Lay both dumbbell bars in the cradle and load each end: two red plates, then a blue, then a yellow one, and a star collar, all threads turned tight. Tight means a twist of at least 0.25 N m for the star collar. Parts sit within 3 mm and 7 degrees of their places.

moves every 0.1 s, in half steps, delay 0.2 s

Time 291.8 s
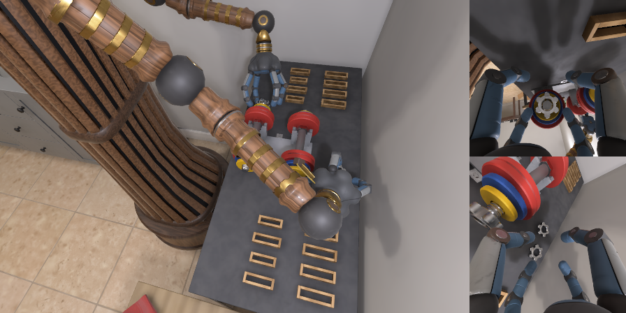C557 R557675338541566563590480462077t500451679i549500679m500548679r452500679e458597364 L511688432498572431590531530105t500562679i561500679m500438679r438500679e414610506

R529532509549568547500
R528530507549564547500
R527528506545560543500
R519520507535548533500
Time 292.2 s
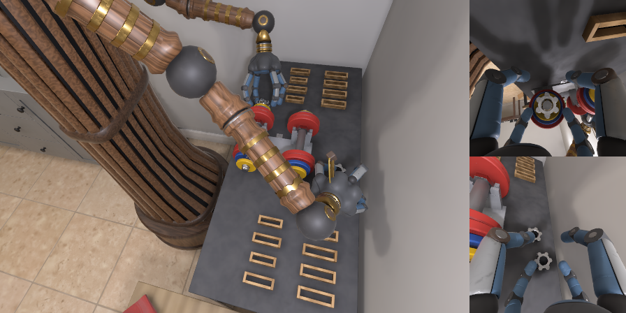C557 R565682340551559562557530424077t500451679i549500679m500548679r452500679e465592364 L511688432498572431590531530105t500562679i561500679m500438679r438500679e414610506

R510512505521530521500
R504504502509514511500
hold
hold
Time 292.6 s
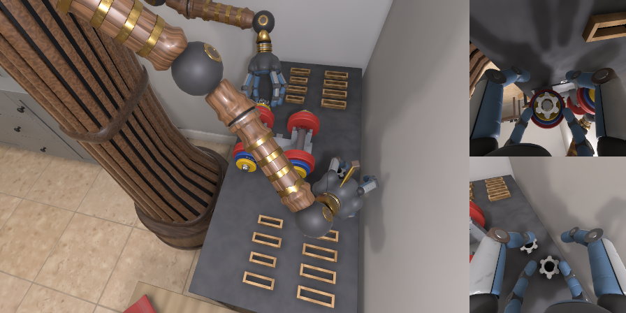C557 R569687341557557559523558422077t500451679i549500679m500548679r452500679e469589363 L511688432498572431590531530105t500562679i561500679m500438679r438500679e414610506

hold
R497498500
R497500500
R497504500
R499512498
R502522499
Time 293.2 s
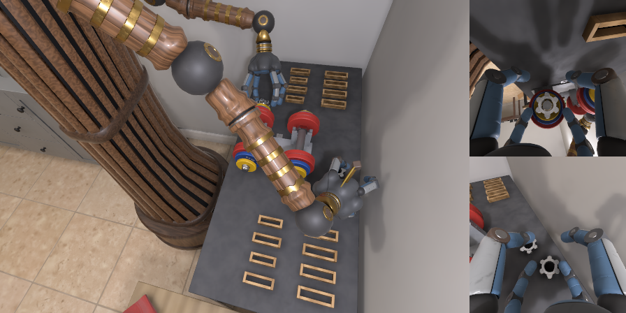C557 R569687341557558559523558422077t500451679i549500679m500548679r452500679e469589363 L511688432498572431590531530105t500562679i561500679m500438679r438500679e414610506

R503530497
R502526499
R499516498
R497506500
